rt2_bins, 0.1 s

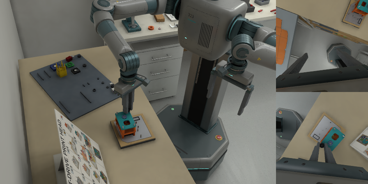R 634 -5 101, 0 0 -100, 100 1 0, 20. L 454 347 251, 0 0 -100, 0 -100 0, 128. Base. Camera 1342 647 1043, -58 -49 -66, -67 74 4

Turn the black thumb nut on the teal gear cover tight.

0 128 128 128 128 128 170 186 128 128 128 128 128 128 0 128 128 128
